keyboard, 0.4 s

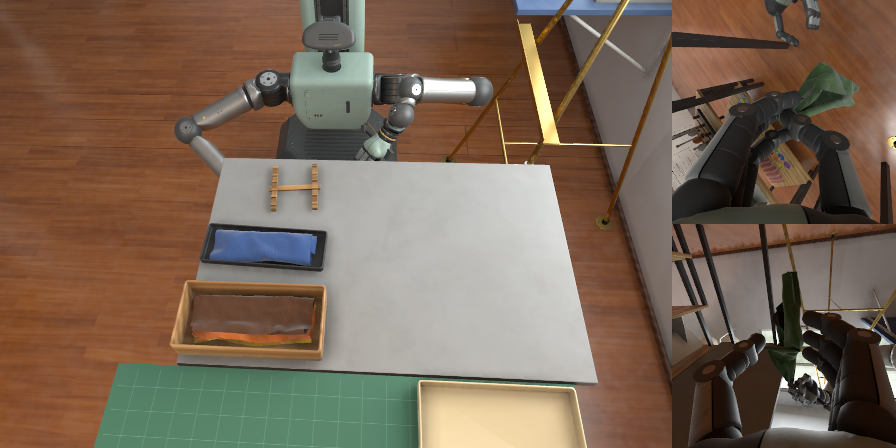R -122 1510 1024, 97 10 -22, 22 0 97, 40, tips 0 -30 145, 23 28 146, 0 28 147, -23 28 147. L 37 1267 1010, -51 80 -30, 68 59 43, 0, tips 0 5 144, 23 8 143, 0 -9 150, -23 7 143. Base. Camera 1870, -3 84 54, 100 4 0

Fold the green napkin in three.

R> r5 l1 L> a1 r4 i1 q3 j1
